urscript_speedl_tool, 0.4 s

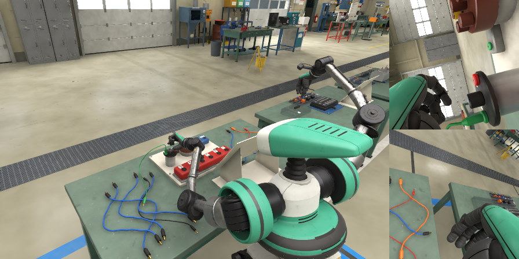R 602 456 1281, -1 100 1, -6 -1 100, 27, tips 15 26 124, 21 68 126, 4 68 125, -12 69 122, -28 71 109. L -127 767 1173, -89 46 2, 2 9 -100, 32, tips 16 -15 110, 15 -80 112, 6 -44 74, -10 -40 66, -21 -39 59. Base. Camera 917, 2 48 88, 100 -4 0

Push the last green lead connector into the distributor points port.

speedl(in_tool([0.000, 0.000, 0.000, 0.00, 0.00, 0.00]), a=5) # right
rq_move(181) # right
set_thumb([0.000, 0.000, 0.000]) # right
set_index([0.000, 0.000, 0.000]) # right
set_middle([0.000, 0.000, 0.000]) # right
set_ring([0.000, 0.000, 0.000]) # right
set_little([0.000, 0.000, 0.000]) # right
speedl(in_tool([-0.006, -0.010, -0.024, 0.00, 0.00, 0.00]), a=5) # left
rq_move(134) # left
set_thumb([0.002, 0.010, 0.018]) # left
set_index([0.000, -0.008, 0.013]) # left
set_middle([0.000, 0.000, 0.000]) # left
set_ring([0.000, 0.000, 0.000]) # left
set_little([0.000, 0.000, 0.000]) # left
set_base([0.000, 0.000, 0.000])
